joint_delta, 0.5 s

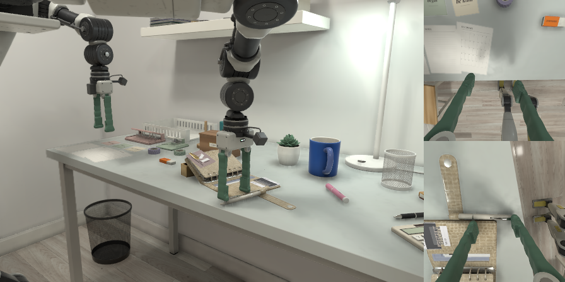R joints 116 42 -113 96 -66 -4 55, 542 -332 27, -1 0 -100, -100 1 1, 70. L joints 131 35 -114 118 -71 2 -14, 478 235 138, 0 0 -100, -9 -100 0, 83. Torso joints 445. Camera -91 -869 346, 70 68 -22, 70 -71 0

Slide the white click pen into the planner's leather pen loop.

R491489493466511513449483 L500497500495499503498500
